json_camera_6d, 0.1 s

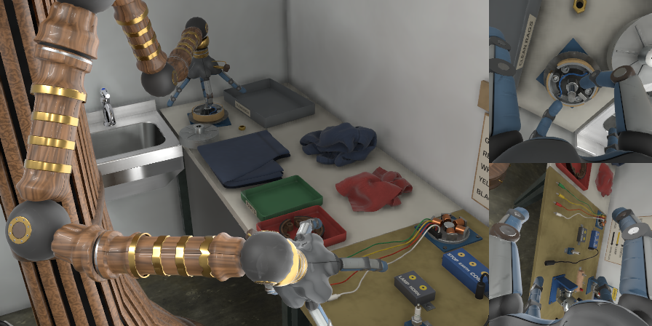R 157 222 1137, 44 28 86, 89 -27 -36, 195, tips 0 -110 179, 109 0 179, 0 109 179, -109 0 179. L -139 -239 2249, 11 86 50, 21 47 -86, 54, tips 0 37 168, 140 0 163, 0 -37 167, -146 0 158. Base. Camera 962, -5 -87 -49
{"right": {"position": [0.157, 0.222, 1.137], "rotation": [-0.132, -0.921, 0.366, 0.890, -0.273, -0.365], "gripper": 0.195, "thumb": [0.000, -0.110, 0.179], "index": [0.109, 0.000, 0.179], "middle": [0.000, 0.109, 0.179], "ring": [-0.109, 0.000, 0.179]}, "left": {"position": [-0.139, -0.239, 2.249], "rotation": [0.970, -0.204, 0.130, 0.213, 0.466, -0.859], "gripper": 0.054, "thumb": [0.000, 0.037, 0.168], "index": [0.140, 0.000, 0.163], "middle": [0.000, -0.037, 0.167], "ring": [-0.146, 0.000, 0.158]}, "base": [0.000, 0.000, 0.000]}

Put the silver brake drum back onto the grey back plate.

{"right": {"position": [0.157, 0.222, 1.138], "rotation": [-0.132, -0.921, 0.366, 0.890, -0.273, -0.365], "gripper": 0.195, "thumb": [0.000, -0.110, 0.179], "index": [0.109, 0.000, 0.179], "middle": [0.000, 0.109, 0.179], "ring": [-0.109, 0.000, 0.179]}, "left": {"position": [-0.142, -0.258, 2.226], "rotation": [0.963, -0.226, 0.147, 0.239, 0.466, -0.852], "gripper": 0.055, "thumb": [0.000, 0.037, 0.168], "index": [0.146, 0.000, 0.157], "middle": [0.000, -0.037, 0.167], "ring": [-0.145, 0.000, 0.158]}, "base": [0.000, 0.000, 0.000]}
